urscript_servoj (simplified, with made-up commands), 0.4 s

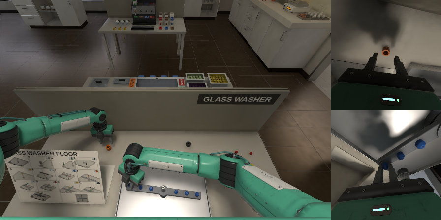R joints 40 1 -84 83 -122 79 -70, 343 171 102, -29 20 -94, -52 -85 -2, 16. L joints 62 40 -100 66 86 -65 28, 592 353 67, -18 0 -98, 0 -100 0, 50. Torso joints 917. Base. Head 0 48. Camera 136 6 866, 67 0 -75, 0 -100 0
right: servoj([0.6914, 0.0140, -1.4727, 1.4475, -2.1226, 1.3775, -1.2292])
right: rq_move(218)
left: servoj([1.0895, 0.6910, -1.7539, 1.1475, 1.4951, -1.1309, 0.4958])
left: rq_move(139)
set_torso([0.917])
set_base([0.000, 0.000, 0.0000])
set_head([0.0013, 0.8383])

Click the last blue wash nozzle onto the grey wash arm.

right: servoj([0.6930, -0.0081, -1.4813, 1.4120, -2.1242, 1.3837, -1.2308])
right: rq_move(254)
left: servoj([1.0887, 0.6910, -1.7534, 1.1452, 1.4963, -1.1302, 0.4931])
set_base([0.000, 0.000, -0.0008])
